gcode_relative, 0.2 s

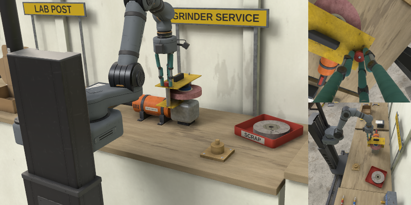R 554 -10 221, 0 0 -100, -34 -94 0, 28. Camera -927 -972 753, 77 54 -33, 55 -83 -6

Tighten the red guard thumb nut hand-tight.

G91 G1 X0.0 Y0.0 Z0.0 A0.0 B0.0 C-3.2 S23.9
